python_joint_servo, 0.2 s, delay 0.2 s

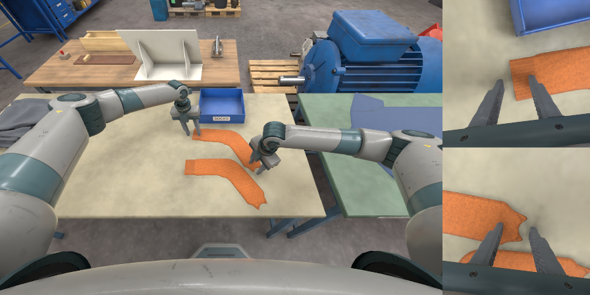R joints 61 40 -90 114 56 -78 138, 512 -156 16, 10 6 -99, -86 -49 -12, 49. L joints 73 23 -95 65 86 -68 38, 711 143 16, -1 -12 -99, -7 -99 12, 47. Torso joints 789. Base. Head 0 54. Camera 128 0 704, 58 0 -81, 0 -100 0
right.servo_j([1.057, 0.690, -1.566, 1.995, 0.981, -1.364, 2.401])
right.gripper.move(0.049)
left.servo_j([1.271, 0.395, -1.665, 1.132, 1.498, -1.188, 0.670])
left.gripper.move(0.047)
torso.move(0.789)
base.move(0.000, 0.000, 0.000)
head.move(-0.001, 0.948)

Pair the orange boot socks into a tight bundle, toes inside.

right.servo_j([1.059, 0.678, -1.564, 1.976, 0.985, -1.362, 2.394])
right.gripper.move(0.030)
left.servo_j([1.268, 0.385, -1.663, 1.124, 1.497, -1.187, 0.673])
left.gripper.move(0.030)
